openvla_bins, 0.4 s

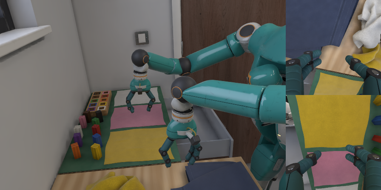R -11 61 1041, 0 91 41, -100 2 -4, 56, tips 0 -37 145, 12 36 146, -12 36 146. L 113 201 709, 1 92 38, -95 12 -28, 55, tips 0 37 146, 12 -36 147, -12 -36 147. Base. Camera 1415, -10 -91 -41

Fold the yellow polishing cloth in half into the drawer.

135 138 103 127 121 124 113 128 128 128 128 128 128 128 128 128 128 128 128 128 128 128 113 128 128 128 128 128 128 128 128 128 135 118 119
